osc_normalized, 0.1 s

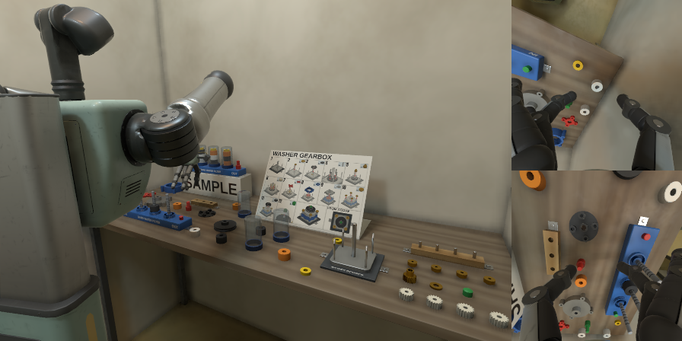R 582 -36 960, -5 0 -100, -99 11 5, 61, tips 0 -40 145, 23 102 129, 0 38 147, -23 103 129. L 550 423 987, 10 5 -99, 1 100 5, 61, tips 0 41 145, 23 -102 129, 0 -39 146, -23 -99 133. Base. Camera -549 -563 1291, 95 21 -22, 21 -98 -3

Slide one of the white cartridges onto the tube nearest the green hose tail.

[0.065, -0.122, -0.028, 0.001, 0.001, -0.025, 0.02, 0.000, 0.000, 0.000, 0.000, 0.000, 0.000, 0.000, 0.000, 0.000, 0.000, 0.000, 0.000, 0.054, 0.009, -0.060, -0.005, -0.020, 0.113, 0.02, 0.000, 0.000, 0.000, 0.000, 0.000, 0.000, 0.000, 0.000, 0.000, 0.000, 0.000, 0.000, 0.000, 0.000, 0.000]
